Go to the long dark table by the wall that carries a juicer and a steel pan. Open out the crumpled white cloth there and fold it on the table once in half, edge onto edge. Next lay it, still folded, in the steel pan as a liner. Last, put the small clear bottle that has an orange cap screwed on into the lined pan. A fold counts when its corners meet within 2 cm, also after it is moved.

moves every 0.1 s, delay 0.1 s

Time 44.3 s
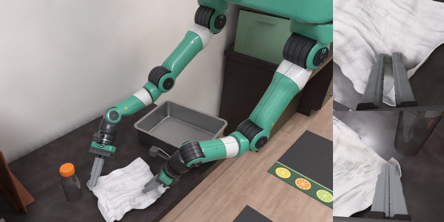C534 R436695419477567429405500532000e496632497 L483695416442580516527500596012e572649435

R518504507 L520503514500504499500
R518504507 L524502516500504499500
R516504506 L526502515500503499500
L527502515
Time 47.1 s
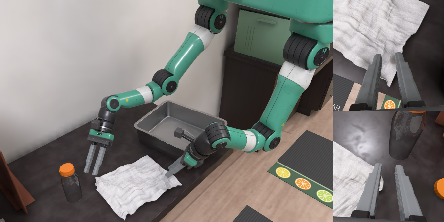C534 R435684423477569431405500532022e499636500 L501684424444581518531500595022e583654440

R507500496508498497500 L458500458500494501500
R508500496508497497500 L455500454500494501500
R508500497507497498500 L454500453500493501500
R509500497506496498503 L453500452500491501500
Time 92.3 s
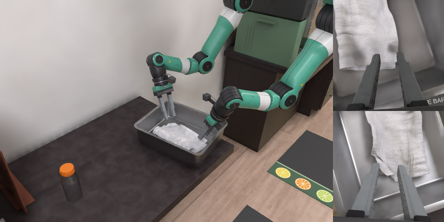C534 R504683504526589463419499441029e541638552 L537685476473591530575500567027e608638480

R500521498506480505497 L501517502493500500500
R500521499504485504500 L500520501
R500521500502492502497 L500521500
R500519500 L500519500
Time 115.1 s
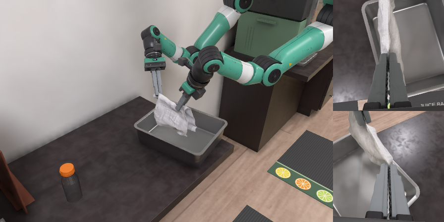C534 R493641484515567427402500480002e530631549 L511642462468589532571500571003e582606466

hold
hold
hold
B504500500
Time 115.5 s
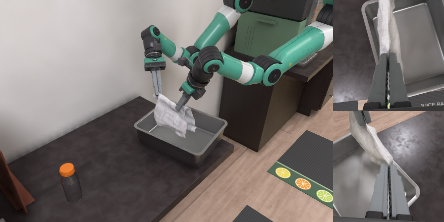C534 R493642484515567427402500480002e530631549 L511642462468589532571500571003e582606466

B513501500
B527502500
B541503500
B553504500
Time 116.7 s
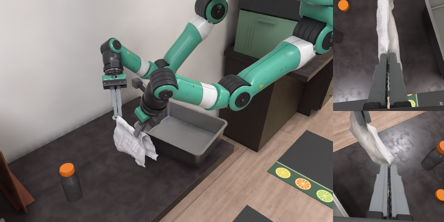C534 R458641445514567427402500480002e496631511 L477642424468589532571500571003e548606428

hold
hold
L500500500499500500500
hold
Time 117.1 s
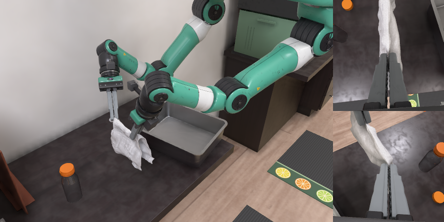C534 R457642444515567427402500480002e494631509 L475642423467589532571500571003e546606426

hold
hold
hold
hold
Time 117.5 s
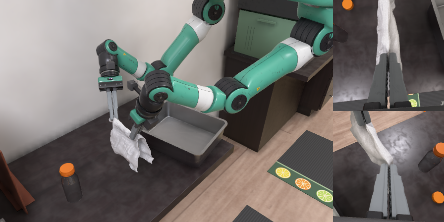C534 R457642444515567427402500480002e494631509 L475642423468589532571501571003e546606426

hold
hold
hold
hold
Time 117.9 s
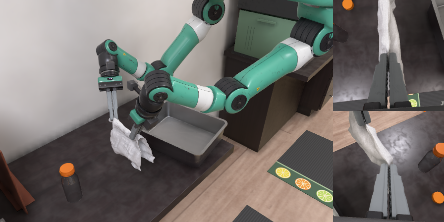C534 R457642444515567427402500480002e494631509 L475642423468589532571501571003e546606426

hold
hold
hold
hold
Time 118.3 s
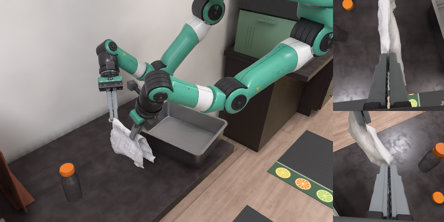C534 R457642444515567427402500480002e494631509 L475642423468589532571501571003e546606426

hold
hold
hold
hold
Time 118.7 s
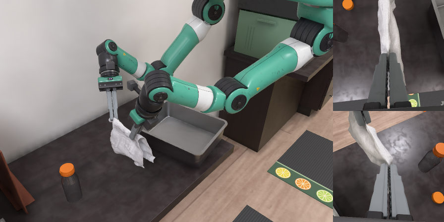C534 R457642444515567427402500480002e494631509 L475642423468589532571501571003e546606426

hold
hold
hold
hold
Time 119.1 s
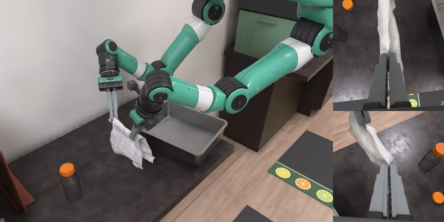C534 R457642444515567427402500480002e494631509 L475642423468589532571501571003e546606426

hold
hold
R503507499503498501500 L503507499
R506515498507495502500 L506515499501500501500
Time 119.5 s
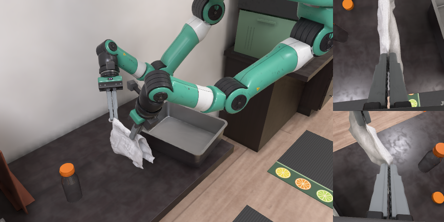C534 R457642444515567427402500480002e494631509 L475642423468589532571501571003e546606426

R510527497513492503500 L510526498502500502500
R514536497517489505500 L515535498503501503500
R520545500519488505500 L521543503503501503500
R524549505518488506500 L526548507503501502500
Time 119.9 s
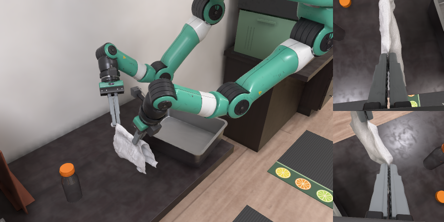C534 R460650443518576438404499472002e495630505 L478650422466588534571500570003e551614426

R525545508515491505500 L527544511502500501500
R521537509511493504500 L523536511
R514523507 L515523508
hold
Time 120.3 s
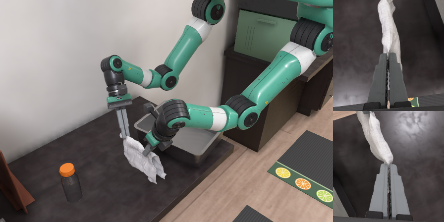C534 R467663445519586452407500462002e501633504 L486663425465587536571500570003e559625429

hold
hold
hold
hold
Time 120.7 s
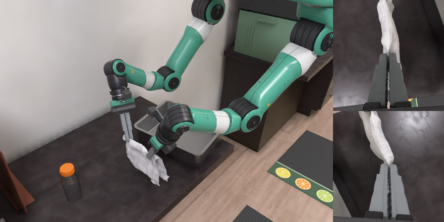C534 R468665445519587454408500461002e501634504 L487665425465587536571500570003e560626430

hold
hold
R501500500
hold
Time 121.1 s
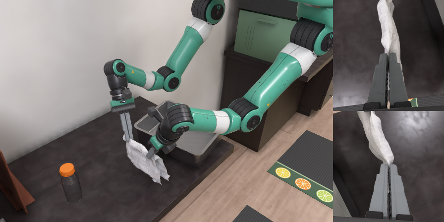C534 R468665445519587454408500461002e501634504 L487665426465587536571500570003e560626430

hold
hold
hold
hold
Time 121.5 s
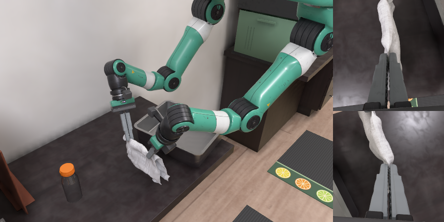C534 R468665445519587454408500461002e502634504 L487665426465587536571500570003e560626430

hold
hold
hold
R498508497502498501500 L498508497500499500500
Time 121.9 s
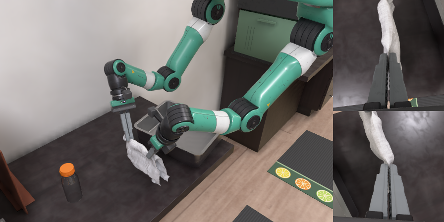C534 R468665445519587454408500461002e502634504 L487665426465587536571500570003e560626430

R495517493504495502500 L496517494500498500500
R491529487506493503500 L492529488500495500500
R487537482506493503500 L488538482500491500500
R484543479506496503500 L484543478500486500500
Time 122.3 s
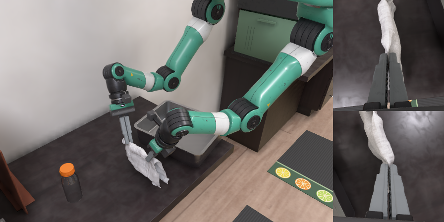C534 R467670443520589458410500457002e500632501 L485670424464587535569499572003e560625429

R482544476505501502500 L482544475499481501500
R481543475503506502500 L481542474499477501500
R481540476502510502500 L481539474500475502500
R482534478500514501500 L483534476501475504500
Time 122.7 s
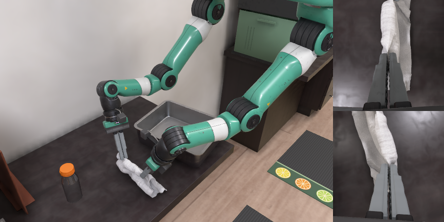C534 R461684436519591463410501457002e496626495 L480683416458586528554499584003e558623428

R483529481499515501500 L485529478502475506500
R486523484499515501500 L488522482502478507500
R489517488499512501511 L490517486502482506511
R493510492499508501500
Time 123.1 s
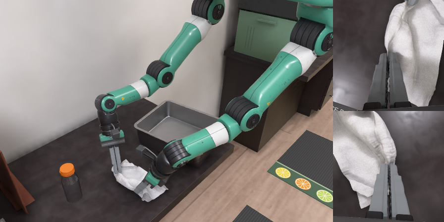C534 R457692431513591461405501469002e494622492 L476691411449584519534500594003e558623427

R496504496499505500524 L497504495500494502524
R498499498 L498500498
R500497500 L500497500
R500492500500500500500 L500493500
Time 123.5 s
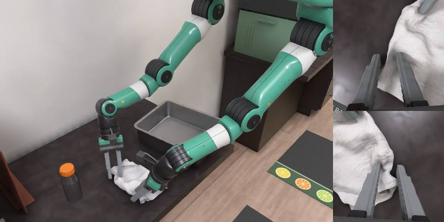C534 R455694429510591459403500476026e493621491 L474694408444582514525500597027e559623427

R500487501501499500500 L501487500500501501500
R502478504501496500500 L504478502500503501500
R505473510500492500509 L510471505500506500509
R510476520499487500500 L520474510500510498500
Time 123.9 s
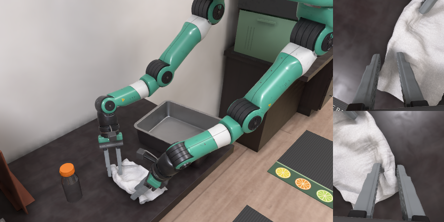C534 R455690429511591460403500475026e494623492 L475689408444582515526500597027e561626428

R514483529498483499515 L529481514499513497513
R517491535498479499500 L534490517499514496500
R517495536499477499506 L536494518498514495505
R516497535501477500500 L535496517498512495500
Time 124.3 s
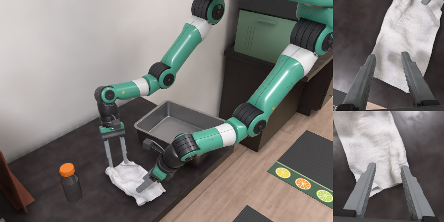C534 R459684437518590461409500458047e496628498 L483683412449583521538500592047e567632431

R515498532502478501503 L532496516498511495503
R513498527503481501500 L527497513499509496500
R511499522502485501500 L521498510499507497500
R506499514502490500500 L514499506
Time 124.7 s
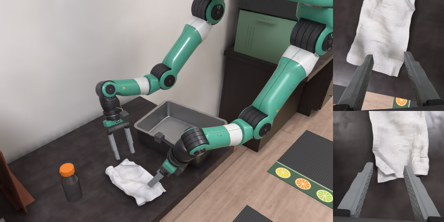C534 R464684446525591466420500440050e497630500 L492682417455586524547501588050e571635433

hold
hold
hold
hold
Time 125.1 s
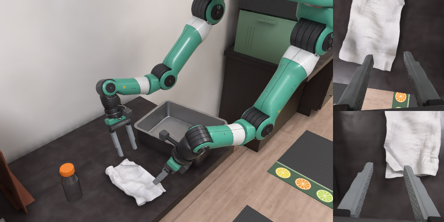C534 R465683450527591470425500434050e497630501 L495682418457587525551500586050e573636433

R496499493500504501497 L491499509501498501497
R491499485500508501500 L482498518502495503500
R484498474500515501500 L468497532503492506500
R479498466501519501497 L457498542504489508497
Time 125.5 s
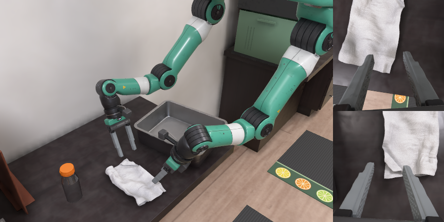C534 R464683447526591469422500437047e496629499 L492682421455586525548500588047e572636435

R479500463501522501500 L449502548505487510500
R483504464501522501497 L445508549505487511497
R488509468500521501500 L443514547505488512500
R492515473500519501497 L446519543504489512497
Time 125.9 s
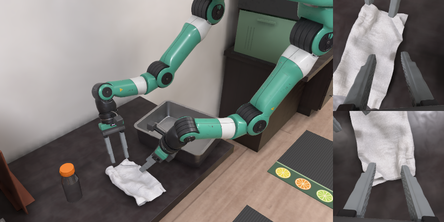C534 R458684436518592465410501456041e494623494 L477683435444580522537500593041e568636442

R495522481499514501500 L457520532503492509500
R497527488499508501497 L470519521502495506497
R499528494 L483518510
R500525498500501500497 L491517505
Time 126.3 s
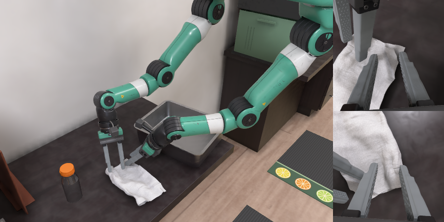C534 R456690431512592463405500469035e494621491 L464689445436574520529500596035e562632445

R500518499 L496514501
R500512500500500500497 L498511500500500500497
L499507498
R500503500500500501497 L499504497500500500497
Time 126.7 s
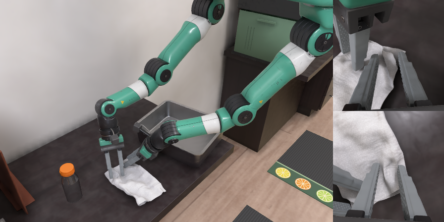C534 R456696430512592463405500469029e492619490 L463693446435573520529499596032e560631445

L499501496
R501503501500500500497 L499500496500500500497
L499500496
R501503501500500500497 L499499496500499500497
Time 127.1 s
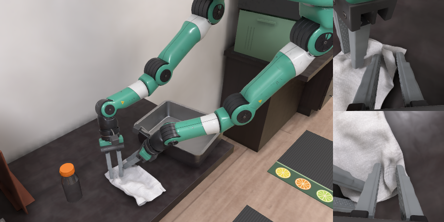C534 R456696430512592462405500470024e492619490 L462694445435573520529500596026e559630444

L499499496
R501503501501500500497 L500499496500500500497
hold
R501503501501500500497 L500499498500500500497
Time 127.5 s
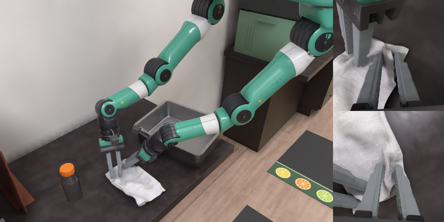C534 R456696430512592462405500470018e492619489 L462693443435573519528499596020e559630444

L500498499
R502503502500500500497 L500498500500500500497
hold
R502503502500500500497 L500499501500500500497
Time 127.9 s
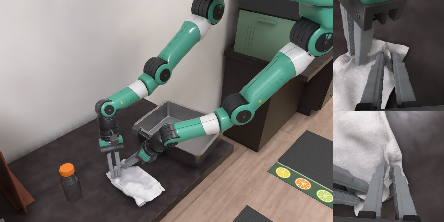C534 R456696430512592462405500470013e492619490 L462693443435573519528500596014e559630444

hold
R502503501501500500497 L501500501500500500497
L501500500
R502503501501500500497 L501500500500500500497
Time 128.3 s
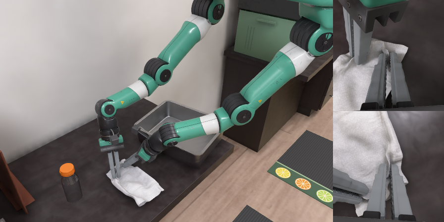C534 R456696430511592462405500470006e492619490 L462693443435573519528500596006e559630444

hold
hold
hold
hold
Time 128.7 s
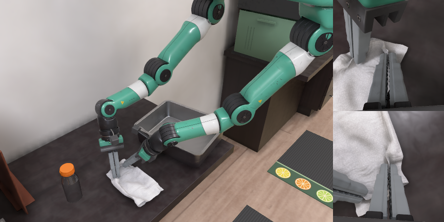C534 R456696430511592463405500470003e493619490 L462693443435573519528500596003e559630444

R501503501500500500507 L501501500500500500507
L501501501
hold
hold
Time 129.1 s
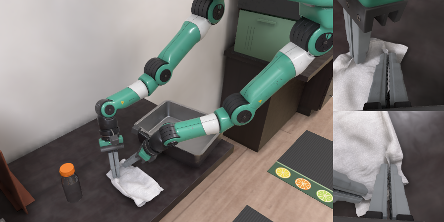C534 R456696430511592462405500470003e492619490 L462693443435573519528500596003e559630444

hold
hold
hold
L501498501500500500509
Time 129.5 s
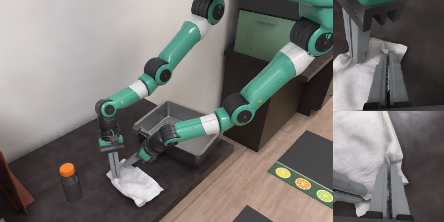C534 R456696430511592462405500470003e492619490 L462693443435573519528500596003e559630444

L502497502
L503494503
L503492504500500500509
L503491505
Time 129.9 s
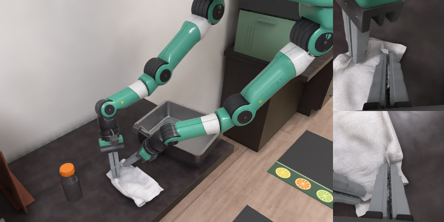C534 R456696430511592462405500470003e492619490 L462692444435573519528500596003e561631445

L503490506
L504490506
L504490506
L503491505
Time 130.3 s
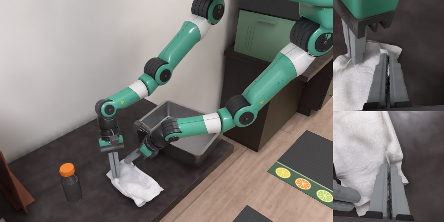C534 R456696430511592462405500470003e492619490 L463689445435573519528500596003e563633446

L502494505
L502496504
hold
hold
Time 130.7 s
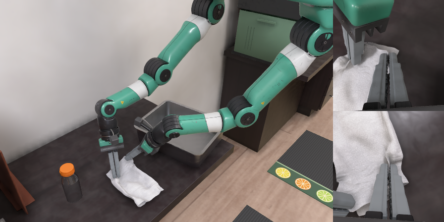C534 R456696430512592463405500470003e492619490 L464687446435573519528500596003e564634446

hold
hold
L501499503
L501498506
